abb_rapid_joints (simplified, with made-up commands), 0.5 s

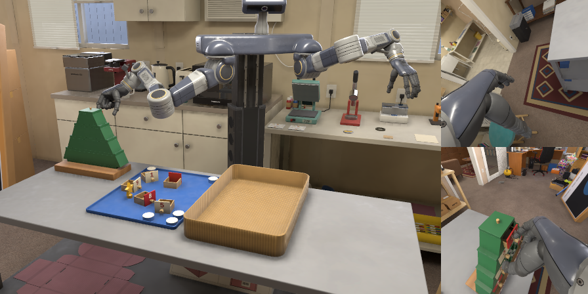R joints 75 71 76 100 -22 -99 -26, -61 -672 244, 51 -30 -81, -50 -86 0, 36, tips 15 11 125, 15 81 126, 6 44 74, -10 41 65, -22 40 59. L joints 3 109 79 101 -75 -106 -100, 366 472 336, 0 0 -100, -100 0 0, 96, tips 15 12 123, 21 -106 124, 4 -106 125, -13 -107 122, -28 -104 102. Torso joints 617. Base. Camera 1631 -737 629, -90 31 -32, 32 95 0
T_ROB_R: MoveAbsJ [75.2,70.6,76.2,100.1,-22.0,-98.8,-26.1], v10, fine, tool0;
T_ROB_R: g_MoveTo 36.0;
T_ROB_R: Set_thumb [15.4,11.5,124.6];
T_ROB_R: Set_index [14.8,81.4,125.7];
T_ROB_R: Set_middle [5.7,43.6,74.1];
T_ROB_R: Set_ring [-9.7,40.6,65.2];
T_ROB_R: Set_little [-21.9,39.8,58.8];
T_ROB_L: MoveAbsJ [3.5,109.4,78.9,100.8,-74.8,-105.7,-100.2], v10, fine, tool0;
T_ROB_L: g_MoveTo 96.0;
T_ROB_L: Set_thumb [15.1,12.0,123.1];
T_ROB_L: Set_index [21.1,-105.7,124.2];
T_ROB_L: Set_middle [4.0,-106.2,125.3];
T_ROB_L: Set_ring [-12.5,-106.9,121.5];
T_ROB_L: Set_little [-28.1,-104.4,102.2];
Set_torso [617.1];
Set_base [0.0,0.0,0.0];

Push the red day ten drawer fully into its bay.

T_ROB_R: MoveAbsJ [73.0,70.4,76.0,99.6,-22.2,-96.7,-24.3], v40, fine, tool0;
T_ROB_R: g_MoveTo 35.9;
T_ROB_R: Set_thumb [15.5,11.5,124.6];
T_ROB_R: Set_index [14.8,81.3,125.8];
T_ROB_R: Set_middle [5.7,43.6,74.2];
T_ROB_R: Set_ring [-9.7,40.6,65.3];
T_ROB_R: Set_little [-21.3,39.3,59.3];
